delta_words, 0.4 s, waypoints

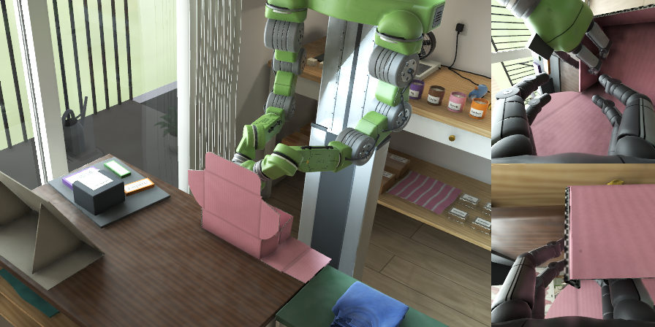R -33 1049 1482, -41 75 -52, 78 0 -62, 6, tips 18 -11 144, 18 11 144, -18 10 143, -18 -11 144. L -8 950 1444, -61 67 41, 49 74 -47, 74, tips 18 46 147, 18 -44 147, -18 -44 147, -18 40 147. Base. Camera 1968, 3 51 86, 100 -5 0

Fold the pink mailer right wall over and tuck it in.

R down 1 tipaway 0 close 3t500502499i499499500m499491495r499506498 L left 15 down 6 away 6 tipaway 0 close 13t500494500i500508500m500508500r500492500 B500500500
